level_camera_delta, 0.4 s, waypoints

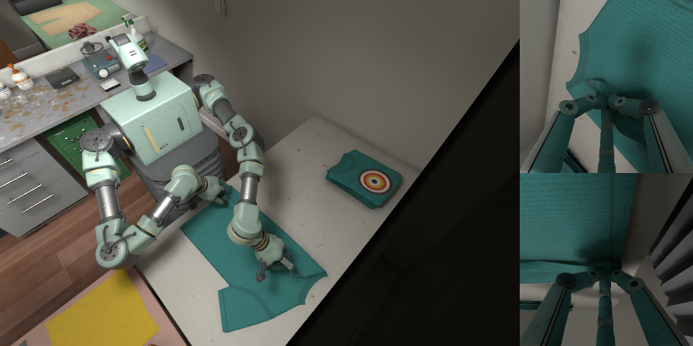R -187 872 593, 38 86 35, -28 -25 93, 0, tips 0 -12 146, 3 3 148, -6 1 149. L 37 867 305, 50 86 -13, -84 44 -32, 3, tips 0 11 144, 7 -3 142, -8 -4 143. Base. Camera 901, -4 78 62, 100 6 0

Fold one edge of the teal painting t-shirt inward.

R511479511500500500551t500530478i461476458m541479457 L514466514502500502521t500477484i472516475m529516475 B500500500
